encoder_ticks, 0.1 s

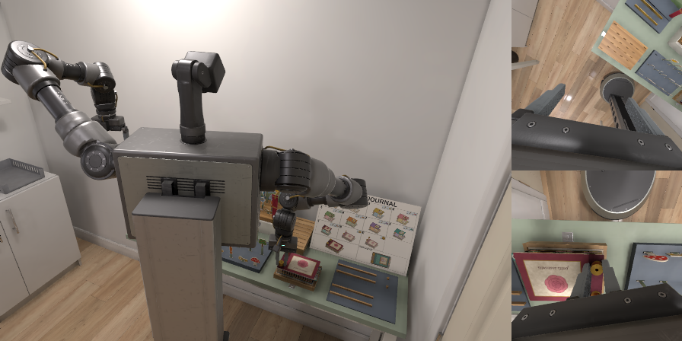R joints 51 43 -97 119 -71 -40 165, 301 -265 871, 0 0 -100, 8 100 0, 21. L joints -24 133 24 117 -65 31 142, 425 436 1292, 0 0 -100, 0 -100 0, 110. Torso joints 917. Base. Camera -719 -216 1797, 89 6 -45, 8 -100 3
2633,2542,940,3400,1236,1588,3927,21,1779,3559,2322,3377,1309,2400,3662,110,917,0,0,2048

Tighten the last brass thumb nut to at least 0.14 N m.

2636,2541,936,3400,1238,1589,3855,12,1779,3560,2322,3377,1309,2400,3662,110,917,0,0,2048
